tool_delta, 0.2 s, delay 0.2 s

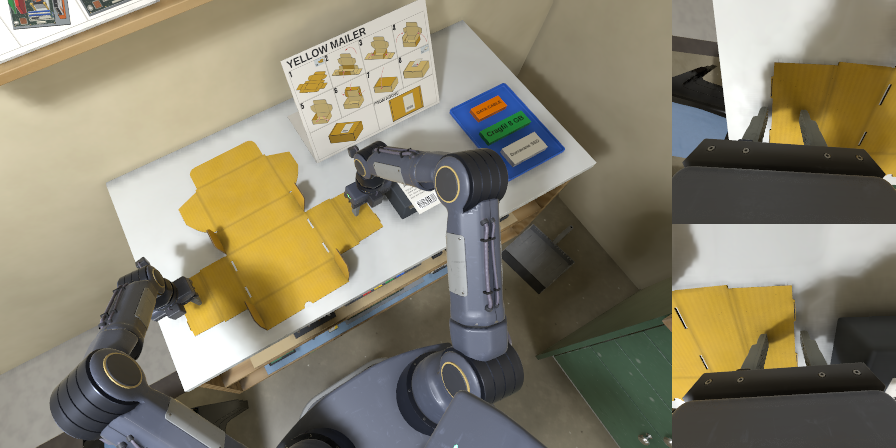R 40 1064 512, -7 100 -4, 85 8 51, 46. L -406 1064 244, 7 100 4, 85 -8 52, 45. Base. Camera 1078, -3 92 40, 100 3 0

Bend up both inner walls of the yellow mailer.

R501484485502500500498 L500514484499500500499 B500500500
